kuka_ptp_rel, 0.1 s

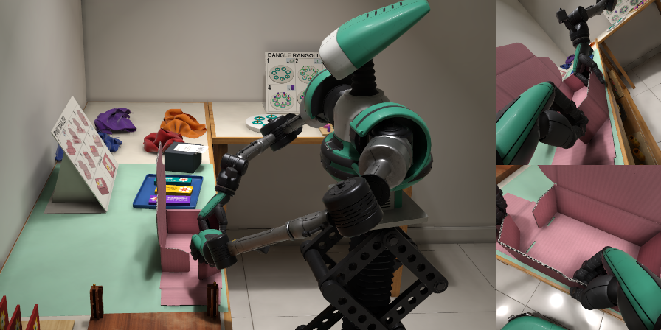R joints 36 50 -57 122 43 -63 74, 396 -57 826, -25 44 -86, 96 0 -28, 0, tips 15 41 124, 21 54 125, 4 55 125, -12 54 121, -27 53 109. L joints 88 60 -114 97 -13 41 72, 437 116 863, 4 -47 -88, -5 88 -47, 0, tips 13 -40 123, 21 -48 125, 4 -49 124, -13 -51 121, -28 -53 110. Torso joints 267. Base. Camera 627 1631 1688, -17 -92 -35, -99 17 3

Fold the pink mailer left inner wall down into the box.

L: PTP_REL {A1 -0.30, A2 -3.57, A3 0.59, A4 -2.92, A5 -0.10, A6 2.01, A7 -0.05}
